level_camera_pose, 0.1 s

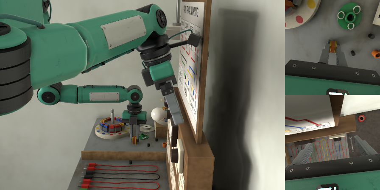R 79 244 680, 35 94 0, -1 0 -100, 110. L -32 614 1327, 0 100 0, 99 0 -15, 17. Base. Camera 653, 0 30 96, 100 -1 0
R520561420535594500499500400110 L492654582500600500599500485017 B500500500

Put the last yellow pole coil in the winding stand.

L492650582500600500598500481007
